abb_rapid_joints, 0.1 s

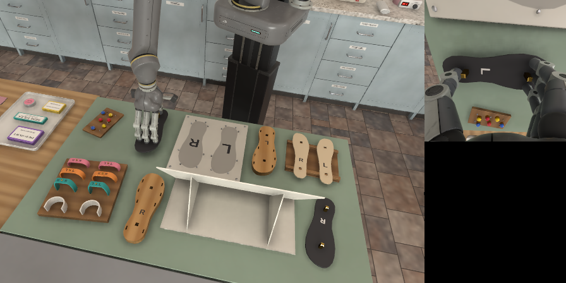R joints 15 55 -3 115 11 12 -57, 487 -134 60, 0 1 -100, 92 39 0, 139, tips 0 -80 177, 30 75 180, 0 83 177, -30 75 180. Torso joints 958. Base. Camera 1043 448 847, -58 -33 -75, -54 84 6
MoveAbsJ [15.1,54.5,-2.7,115.2,11.2,12.4,-57.0], vmax, fine, tool0;
g_MoveTo 139.4;
Set_thumb [0.0,-79.6,177.4];
Set_index [30.3,74.8,179.5];
Set_middle [0.0,83.1,177.5];
Set_ring [-30.3,74.8,179.5];
Set_torso [958.0];
Set_base [0.0,0.0,0.0];

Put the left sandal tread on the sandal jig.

MoveAbsJ [9.5,51.5,-2.4,120.8,13.8,9.5,-52.5], vmax, fine, tool0;
g_MoveTo 124.6;
Set_thumb [0.0,-73.0,178.7];
Set_index [30.3,73.6,179.5];
Set_middle [0.0,72.1,179.7];
Set_ring [-30.3,73.6,179.5];
Set_base [0.3,0.0,0.0];
